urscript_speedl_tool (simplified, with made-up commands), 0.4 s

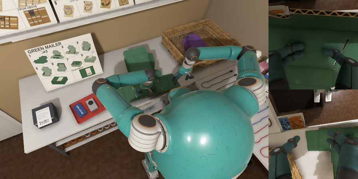R 327 826 638, -1 100 -1, -94 -1 -35, 74, tips 0 -46 146, 12 45 147, -12 45 146. L 93 933 619, -2 99 17, -94 4 -35, 45, tips 0 32 129, 12 -31 130, -12 -31 130. Base. Camera 936, 1 83 56, 100 -2 0

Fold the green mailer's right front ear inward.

right: speedl(in_tool([0.109, -0.055, 0.054, 0.00, -0.02, 0.00]), a=5)
right: rq_move(103)
right: set_thumb([0.000, 0.000, 0.000])
right: set_index([0.000, 0.000, 0.000])
right: set_middle([0.000, 0.000, 0.000])
left: speedl(in_tool([0.000, 0.000, 0.000, 0.00, 0.00, 0.00]), a=5)
left: rq_move(160)
left: set_thumb([0.000, 0.000, 0.000])
left: set_index([0.000, 0.000, 0.000])
left: set_middle([0.000, 0.000, 0.000])
set_base([0.000, 0.000, 0.000])
